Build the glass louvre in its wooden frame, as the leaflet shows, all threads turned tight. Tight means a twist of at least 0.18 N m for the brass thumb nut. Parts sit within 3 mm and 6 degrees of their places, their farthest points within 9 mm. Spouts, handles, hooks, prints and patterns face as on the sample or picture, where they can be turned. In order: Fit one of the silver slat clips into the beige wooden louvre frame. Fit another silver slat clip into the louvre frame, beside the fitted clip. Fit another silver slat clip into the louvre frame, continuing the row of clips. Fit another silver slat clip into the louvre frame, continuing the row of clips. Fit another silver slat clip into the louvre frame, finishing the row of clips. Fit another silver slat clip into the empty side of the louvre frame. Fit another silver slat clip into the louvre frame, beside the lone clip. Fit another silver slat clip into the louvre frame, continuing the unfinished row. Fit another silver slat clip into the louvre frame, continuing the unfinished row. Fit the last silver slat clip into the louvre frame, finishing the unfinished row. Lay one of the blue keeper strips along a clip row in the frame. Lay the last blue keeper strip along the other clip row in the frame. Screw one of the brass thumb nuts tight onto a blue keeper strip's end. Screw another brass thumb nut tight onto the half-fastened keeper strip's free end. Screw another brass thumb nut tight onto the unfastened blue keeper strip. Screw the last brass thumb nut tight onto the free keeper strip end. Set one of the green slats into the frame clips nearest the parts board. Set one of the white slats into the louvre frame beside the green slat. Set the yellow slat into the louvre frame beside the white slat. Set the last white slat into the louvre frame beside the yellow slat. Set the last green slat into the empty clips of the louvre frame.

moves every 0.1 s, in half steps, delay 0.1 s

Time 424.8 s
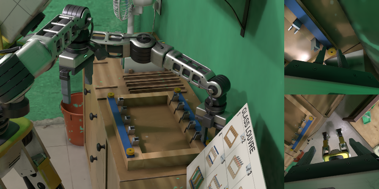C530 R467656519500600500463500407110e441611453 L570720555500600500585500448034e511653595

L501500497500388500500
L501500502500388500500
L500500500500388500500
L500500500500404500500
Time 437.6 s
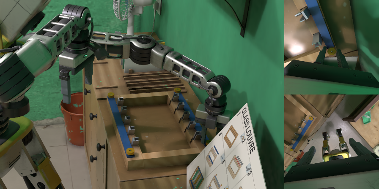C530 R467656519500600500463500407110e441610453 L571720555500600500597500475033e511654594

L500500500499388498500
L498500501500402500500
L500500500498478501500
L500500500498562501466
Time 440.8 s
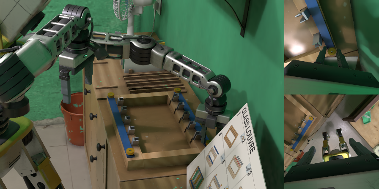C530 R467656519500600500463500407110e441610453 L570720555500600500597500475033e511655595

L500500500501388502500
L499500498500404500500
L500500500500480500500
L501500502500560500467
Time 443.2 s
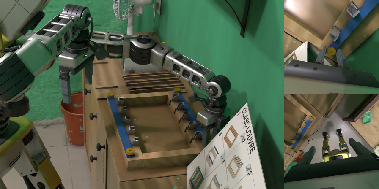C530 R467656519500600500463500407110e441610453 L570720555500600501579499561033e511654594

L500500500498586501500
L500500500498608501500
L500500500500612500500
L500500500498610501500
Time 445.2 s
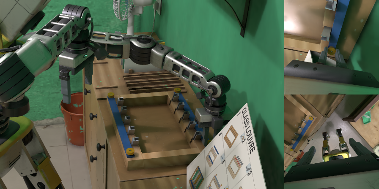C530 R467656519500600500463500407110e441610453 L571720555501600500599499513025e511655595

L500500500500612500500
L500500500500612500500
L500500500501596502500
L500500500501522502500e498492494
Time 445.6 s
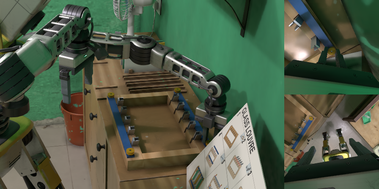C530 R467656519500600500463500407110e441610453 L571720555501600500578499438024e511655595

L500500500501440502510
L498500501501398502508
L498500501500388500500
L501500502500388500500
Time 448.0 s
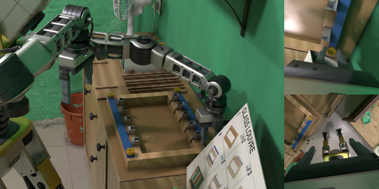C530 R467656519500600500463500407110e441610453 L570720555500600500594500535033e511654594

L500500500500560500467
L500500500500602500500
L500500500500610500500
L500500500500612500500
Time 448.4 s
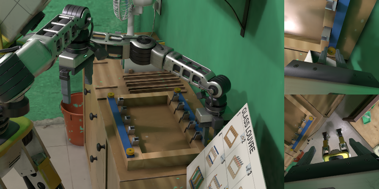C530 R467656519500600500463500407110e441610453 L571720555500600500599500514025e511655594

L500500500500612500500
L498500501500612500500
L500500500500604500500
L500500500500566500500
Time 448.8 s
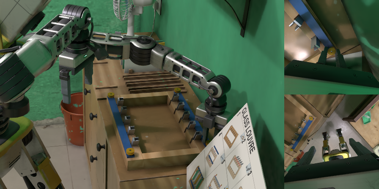C530 R467656519500600500463500407110e441610453 L571720555500600500578500437025e511655595

hold
L498500501500504500500
hold
hold
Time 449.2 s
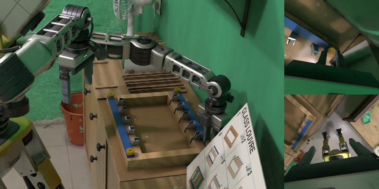C530 R467656519500600500463500407110e441610453 L571720555500600500557500418025e511655595

L500500500
hold
hold
hold
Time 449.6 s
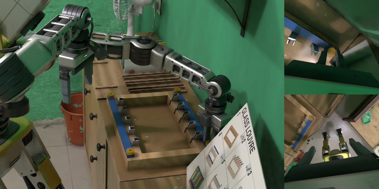C530 R467656519500600500463500407110e441610453 L571720555500600500557500418025e511655595

L498500501500456500510
L498500501500410500508
L500500500500390500500
L502498499500390500500
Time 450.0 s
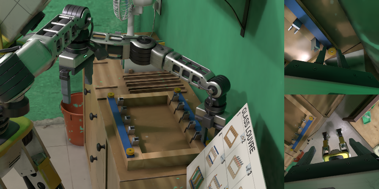C530 R467656519500600500463500407110e441610453 L570720555500600500585500447033e511655595

L500498500500388500500
L500500500500388500500
L500500500500388500500
L499500498500404500500
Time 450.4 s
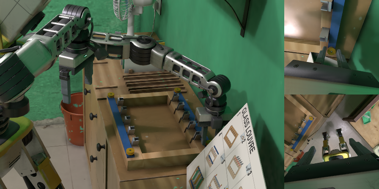C530 R467656519500600500463500407110e441610453 L571720555500600500597500526033e511655595

L500500500500480500500
L500500500500560500467
L500500500500602500500
L500500500500612500500
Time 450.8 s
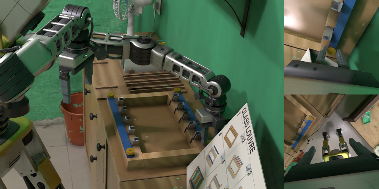C530 R467656519500600500463500407110e441610453 L570720555500600500597500524024e511655595

L500500500500612500500
L500500500500606500500
L500500500500496500500
hold
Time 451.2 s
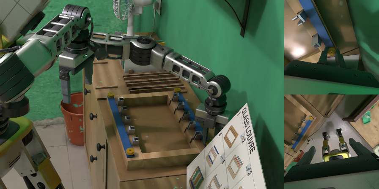C530 R467656519500600500463500407110e441610453 L571720555500600500590500456024e511655595

hold
hold
hold
L500500500500496500510
hold
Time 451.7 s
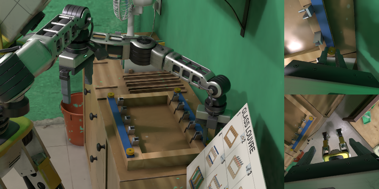C530 R467656519500600500463500407110e441610453 L571720555500600500597500475023e511655595

hold
L500488500
L500472500
L482450495
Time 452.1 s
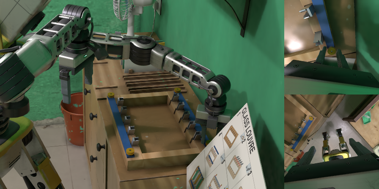C530 R467656519500600500463500407110e441610453 L570719555500600500597500476033e511655595

L459434489
L437430485
L421440478
L427458481
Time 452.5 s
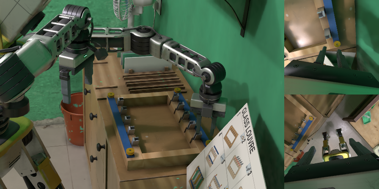C530 R467656519500600500463500407110e441610453 L563706553501600500597499476033e511648603

L448472487
L471486493
hold
hold
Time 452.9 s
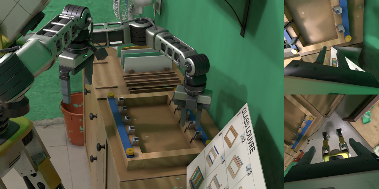C530 R467656519500600500463500407110e441610453 L551699550501600500597499476033e510644609

hold
hold
B500500499
B500500492
B500500480
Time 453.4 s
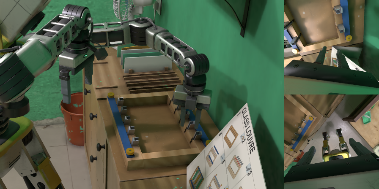C530 R467656519500600500463500407110e441610453 L551699550500600500597500476033e510644609

L501500497 B500500467
B500500455
R499500498 B500500445
L499500498 B500500436
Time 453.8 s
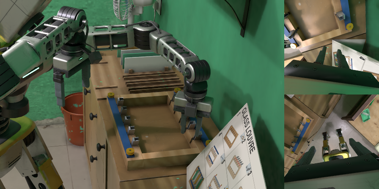C530 R464656514500600500455500411110e432610450 L551700537500600500595500468033e515644599

R499500498 B500500430
B500500425
B500500422
B500500421
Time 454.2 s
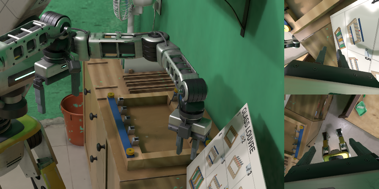C530 R455656502500600500438500422110e411610446 L544700507500600500586500449033e522644576

B500500423
B500500427
B500500433
B500500441
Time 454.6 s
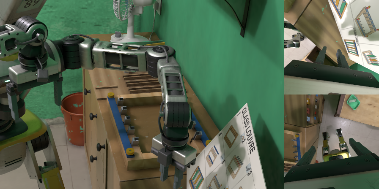C530 R443656492500600500421500438110e387610447 L531700476500600500572500431033e525644548

B500500451
B500500462
B500500474
L501500502 B500500487
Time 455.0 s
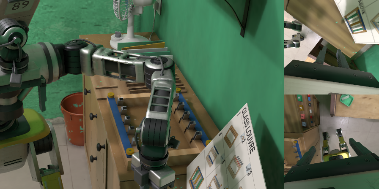C530 R433656487500600500413500451110e371610451 L518700458500600500561500421033e523644530

R503500501 L504500502 B496500497
B486500502
B472500504
B459500505
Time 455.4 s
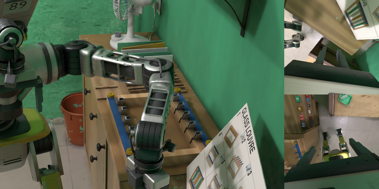C530 R431656488500600500412500453110e368610454 L516700458500600500559500420033e522644530

B449500507
B441499508
B437499508
B437500508
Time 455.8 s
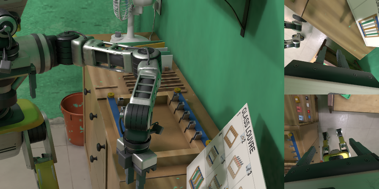C530 R423656507500600500413500451110e361610471 L508700478500600500561500421033e512644550

B441500507
B447500507
B456499506
B467500504
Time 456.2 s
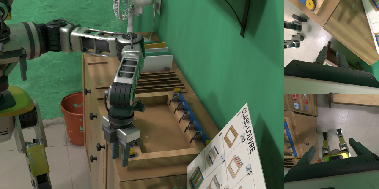C530 R411656530500600500414500449110e350610493 L497699503500600500563500422033e500644575

B481500502
B495500503
B504500510
B508500522
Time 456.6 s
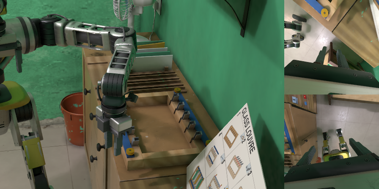C530 R407656539500600500415500448110e346610500 L492699512500600500563499423033e495644584

R501500502 L501500502 B510500535
B513501547
L501500502 B516501558
R503500501 B519501566
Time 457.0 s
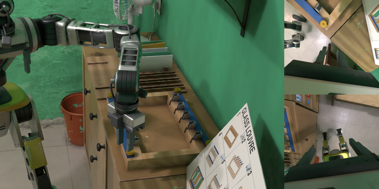C530 R415656538500600500420500440110e358610495 L503699520501600500570500429033e499644592

L502500503 B521501572
B522502576
B522502578
B522502576
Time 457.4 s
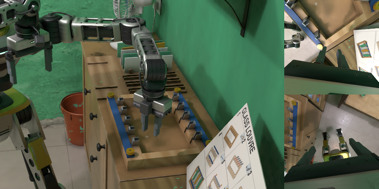C530 R432656540500600500434500425110e386610486 L522699542500600500584500445033e503644611

B521501572
B519501567
B517501559
L499500498 B514501549
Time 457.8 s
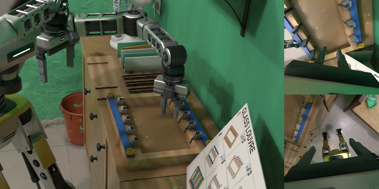C530 R450656547500600500452500412110e416610484 L537699567500600500594500465033e503644631

B510500537
B507500525
B503500512
R499500498 L501500497
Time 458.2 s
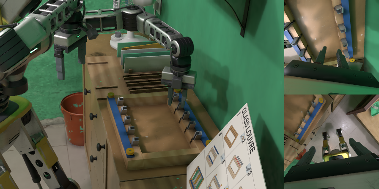C530 R458656552500600500462500407110e432610486 L543699582500600500597500476033e501644642

hold
hold
hold
L498502518500504500500
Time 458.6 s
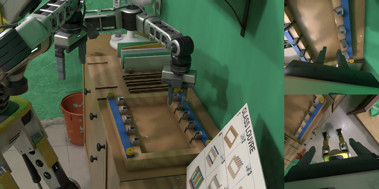C530 R458656552500600500463500407110e432610485 L543699583500600500597500476033e501644642

L492502539502508499500
L487504571502512499500
L484506595503516498500
L482506610503520498500
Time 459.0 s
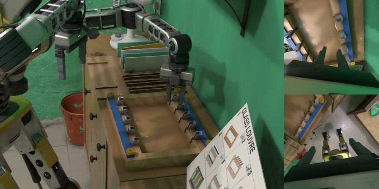C530 R458656552500600500463500407110e432610485 L541700591501600501596499471033e500644650

L480506614503522498489
L480506614503520498500
L480506614503520498500
L482506613503520498500
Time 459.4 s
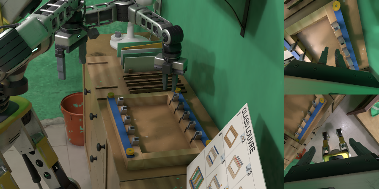C530 R458656552500600500463500407110e432610485 L537701615504600503590498457022e491646670

L482506613503522498500
L479506613503522498500
L480506614503520498500
L480508614503520498500
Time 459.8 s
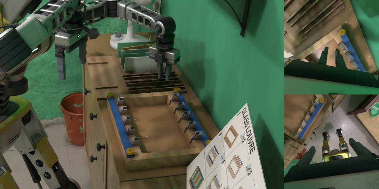C530 R458656552500600500463500407110e432610485 L533703639506600504582497443022e478649686

L482508613503520498500
L481508612503522498500
L482506613505522497500
L482506613505520497500
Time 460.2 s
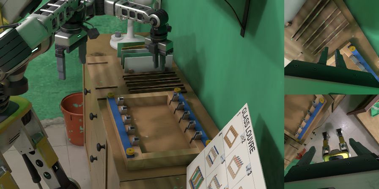C530 R458656552500600500463500407110e432610485 L529704663509599505573497432022e462651697

L480506614503520498500
Re501500502 L480506614503522498500e443516519
L482506613502522496500e450516514
L481508612502522496500e456514510
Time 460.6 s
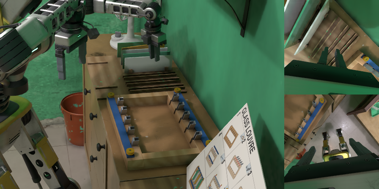C530 R458656552500600500463500407110e432610485 L525705687512599506561497421022e449654702

L479508613505520497500e467508508
L482506613505520497500e472508504
L482506613505522497500
L482506613503522498500
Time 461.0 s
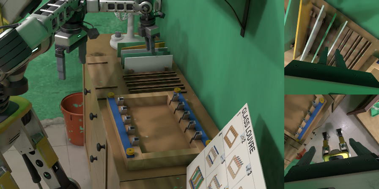C530 R458656552500600500463500407110e432610485 L521707712515599506549498413022e441656704

L481506612503522498500
L482506610505522497500
L483506605505520497500
L487504581503516498500
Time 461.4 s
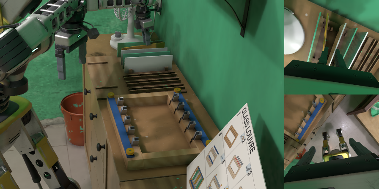C530 R458656552500600500463500407110e432610485 L517708736518598505534499406022e441656704

L492502553503510498500
L497502528502506499500
L498502516
hold
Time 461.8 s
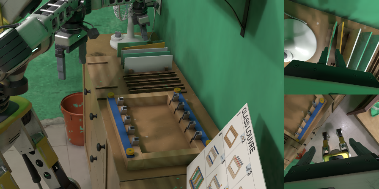C530 R458656552500600500463500407110e432610485 L515709748520598505527499404022e445655703

hold
hold
hold
hold
L501514502
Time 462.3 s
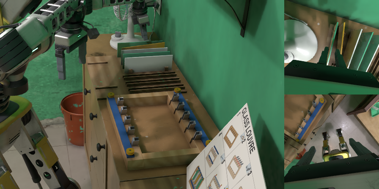C530 R458656552500600500463500407110e432610485 L515709749520598505526500403022e446655703

L504530502
L503538501
L502536499e503508498
L502524499e501510497
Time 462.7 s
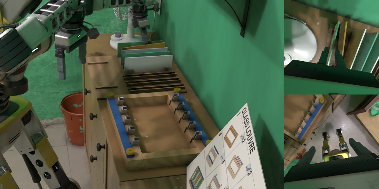C530 R458656552500600500463500407110e432610485 L515714749520598505526500404022e447655703

L503512501
hold
L500502500
hold
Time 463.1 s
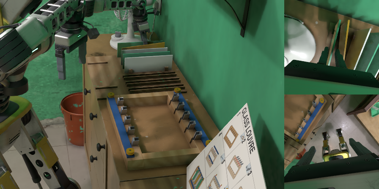C530 R458656552500600500463500407110e432610485 L515718749520598505526500403022e448656702

L497500499500500500477
hold
L500500500
hold
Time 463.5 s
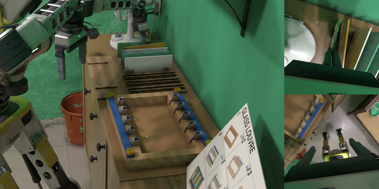C530 R458656552500600500463500407110e432610486 L515718749520598505526500403004e447656703

L502492499
L500476500
L500448500
L501418497
L503400486502500499500
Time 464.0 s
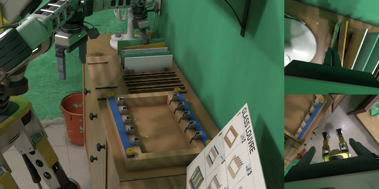C530 R458656552500600500463500407110e432610486 L515713749520598505526500403004e447656703

L504400466503500501500
L505422439506500501500
L507456413508500502500e466510506
L509484398509502503500e472516504
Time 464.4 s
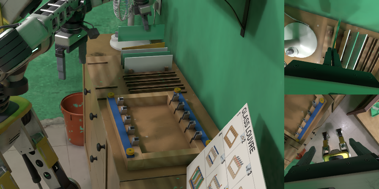C530 R458656552500600500463500407110e432610486 L516694743520598507526502404004e443654704

L512498391509502503500e481506503
L512504388508500502500e487500502
L510508390507500503500
L510508390508502504500
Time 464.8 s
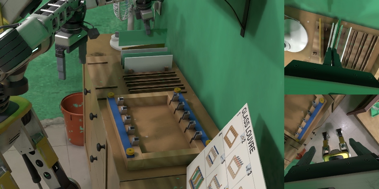C530 R458656552500600500463500407110e432610486 L518692721518597515526510404004e438656704

L509508388508502504500
L509506388509502503500
L510504390509500503500
L510504392509500503500
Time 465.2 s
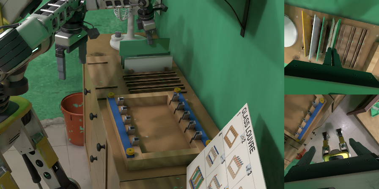C530 R458656552500600500463500407110e432610486 L520694697517596521525517405004e442654704

L510504392509502503500
L509504391508502504500
L510504392508500504500
L510504392509500503500
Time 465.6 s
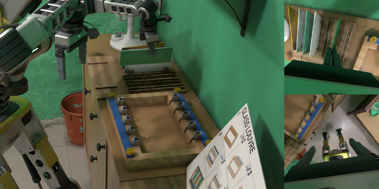C530 R458656552500600500463500407110e432610486 L522695674514595528524524406004e456652700

Re501500502 L512504391511502502500e585486451
L512504391508502502500e585480441
L510502392508500502500e584484432
L510504392509500503500
